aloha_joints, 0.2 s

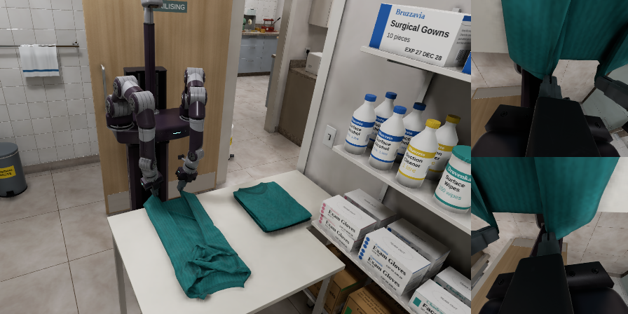R joints -9 41 43 97 53 17 -54, 302 -96 841, -23 21 -95, 13 -96 -24, 2. L joints -18 29 65 78 51 23 -33, 304 36 841, -21 -25 -94, 0 -97 26, 2. Torso joints 799. Base. Camera 1596 -488 1815, -73 48 -48, 49 86 10
[-0.323, 0.506, 1.129, 1.368, 0.889, 0.405, -0.572, 0.02, -0.158, 0.709, 0.753, 1.695, 0.933, 0.303, -0.938, 0.02, 0.799, 0.000, 0.000, 0.000]

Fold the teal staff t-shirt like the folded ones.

[-0.319, 0.523, 1.129, 1.351, 0.889, 0.406, -0.576, 0.00, -0.162, 0.723, 0.755, 1.680, 0.937, 0.303, -0.940, 0.00, 0.799, 0.000, 0.000, 0.000]
